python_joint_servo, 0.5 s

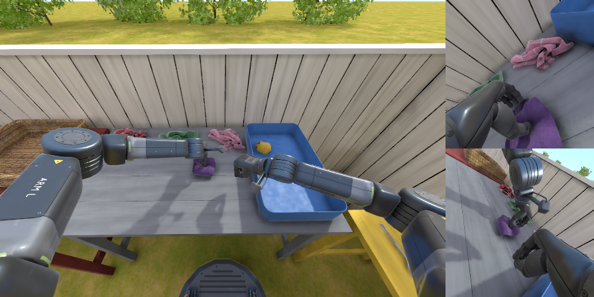R joints 58 47 -76 116 40 -43 32, 457 -64 867, 17 17 -97, 69 68 24, 0, tips 14 40 123, 22 49 125, 5 50 124, -13 51 122, -28 53 109. L joints 87 24 -112 85 42 -55 88, 584 91 817, 5 0 -100, -100 -3 -5, 46, tips 15 -14 124, 21 -75 126, 4 -75 126, -12 -75 122, -27 -76 109. Torso joints 294. Base. Head 0 43. Camera 95 -1 1387, 70 0 -71, 0 -100 0
right.servo_j([1.017, 0.816, -1.328, 2.016, 0.699, -0.749, 0.566])
right.gripper.move(0.000)
right.move_thumb(0.014, 0.040, 0.123)
right.move_index(0.022, 0.049, 0.125)
right.move_middle(0.005, 0.050, 0.124)
right.move_ring(-0.013, 0.051, 0.122)
right.move_little(-0.028, 0.053, 0.109)
left.servo_j([1.513, 0.415, -1.961, 1.484, 0.731, -0.964, 1.535])
left.gripper.move(0.046)
left.move_thumb(0.015, -0.014, 0.124)
left.move_index(0.021, -0.075, 0.126)
left.move_middle(0.004, -0.075, 0.126)
left.move_ring(-0.012, -0.075, 0.122)
left.move_little(-0.027, -0.076, 0.109)
torso.move(0.294)
base.move(0.000, 0.000, 0.000)
head.move(0.000, 0.750)

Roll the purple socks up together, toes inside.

right.move_thumb(0.014, 0.043, 0.122)
right.move_index(0.022, 0.050, 0.125)
right.move_middle(0.005, 0.049, 0.124)
right.move_ring(-0.013, 0.050, 0.122)
right.move_little(-0.028, 0.054, 0.109)
left.servo_j([1.582, 0.492, -1.960, 1.600, 0.703, -0.934, 1.486])
left.gripper.move(0.042)
left.move_thumb(0.015, -0.018, 0.125)
